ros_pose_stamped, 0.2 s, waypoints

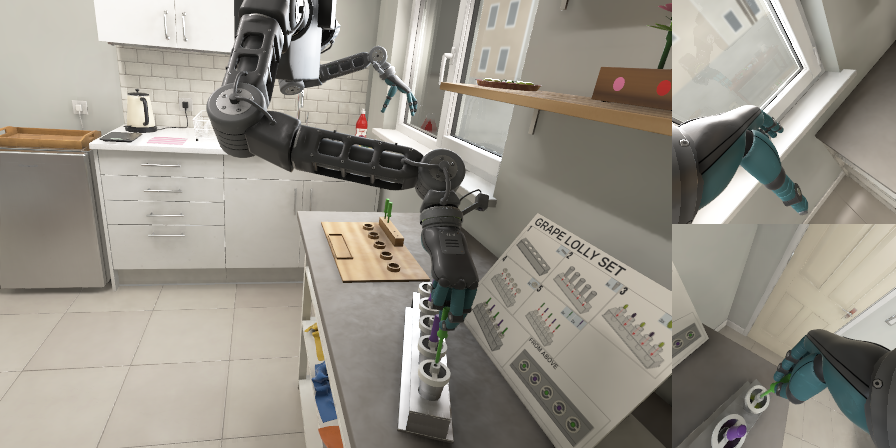R 448 -638 199, -1 -2 -100, 26 -97 2, 4, tips 15 36 124, 23 52 125, 6 58 125, -10 43 56. L 323 499 383, 0 0 -100, -100 0 0, 96, tips 15 12 123, 21 -106 124, 4 -106 125, -13 -107 122. Base. Camera 334 -1195 553, -12 92 -37, 98 16 8
right_pose: {position: {x: 0.4478, y: -0.6380, z: 0.1986}, orientation: {x: 0.991, y: 0.130, z: -0.006, w: 0.009}}
right_gripper: {position: 0.0036}
right_thumb: {thumb_x: 0.0147, thumb_y: 0.0363, thumb_z: 0.1239}
right_index: {index_x: 0.0234, index_y: 0.0519, index_z: 0.1251}
right_middle: {middle_x: 0.0061, middle_y: 0.0578, middle_z: 0.1250}
right_ring: {ring_x: -0.0100, ring_y: 0.0429, ring_z: 0.0558}
left_pose: {position: {x: 0.3230, y: 0.4989, z: 0.3833}, orientation: {x: 0.707, y: -0.707, z: 0.000, w: 0.000}}
left_gripper: {position: 0.0960}
left_thumb: {thumb_x: 0.0150, thumb_y: 0.0120, thumb_z: 0.1231}
left_index: {index_x: 0.0211, index_y: -0.1057, index_z: 0.1242}
left_middle: {middle_x: 0.0040, middle_y: -0.1062, middle_z: 0.1253}
left_ring: {ring_x: -0.0125, ring_y: -0.1069, ring_z: 0.1215}
base: {forward: 0.0000, left: 0.0000, turn_left: 0.000}

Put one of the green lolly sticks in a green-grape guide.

right_pose: {position: {x: 0.4478, y: -0.6380, z: 0.1966}, orientation: {x: 0.991, y: 0.130, z: -0.006, w: 0.009}}
right_gripper: {position: 0.0000}
right_thumb: {thumb_x: 0.0154, thumb_y: 0.0441, thumb_z: 0.1217}
right_index: {index_x: 0.0226, index_y: 0.0491, index_z: 0.1241}
right_middle: {middle_x: 0.0064, middle_y: 0.0537, middle_z: 0.1231}
right_ring: {ring_x: -0.0100, ring_y: 0.0420, ring_z: 0.0558}
left_pose: {position: {x: 0.3232, y: 0.4986, z: 0.3836}, orientation: {x: 0.707, y: -0.707, z: 0.000, w: 0.000}}
base: {forward: -0.0002, left: 0.0003, turn_left: 0.000}
